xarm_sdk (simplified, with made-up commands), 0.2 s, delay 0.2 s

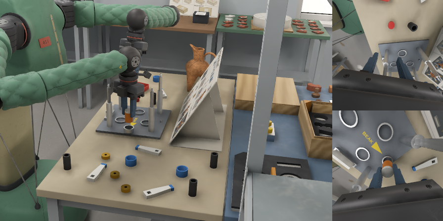R 655 -291 90, 0 0 -100, 94 -33 0, 29. L 560 -40 167, -5 -22 -97, 98 -22 0, 52. Camera 1193 -1592 752, -26 87 -42, 95 30 3
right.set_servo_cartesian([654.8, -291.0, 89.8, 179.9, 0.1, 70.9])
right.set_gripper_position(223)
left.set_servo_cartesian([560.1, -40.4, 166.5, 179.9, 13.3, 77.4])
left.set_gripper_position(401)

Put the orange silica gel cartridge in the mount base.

right.set_servo_cartesian([655.0, -289.8, 83.4, 179.7, 0.1, 70.7])
right.set_gripper_position(0)
left.set_servo_cartesian([566.5, 4.7, 79.0, 180.3, 16.9, 72.0])
